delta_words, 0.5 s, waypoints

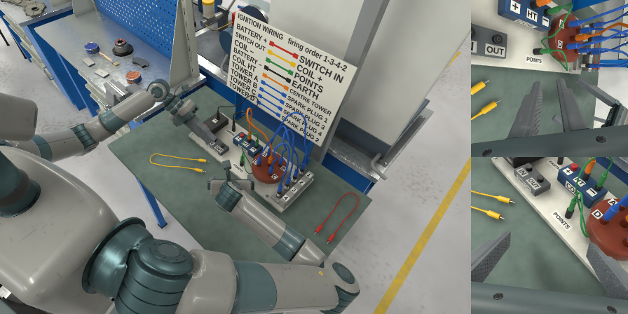R -11 900 585, 0 71 71, 100 0 0, 120. L -92 836 723, 68 67 -30, 61 -74 -29, 24. Base. Camera 1005, 0 80 61, 100 -1 0

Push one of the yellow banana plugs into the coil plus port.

R right 0 L left 23 down 19 near 14 tipnear 26 ccw 27 tipleft 9 open 27 B500500500
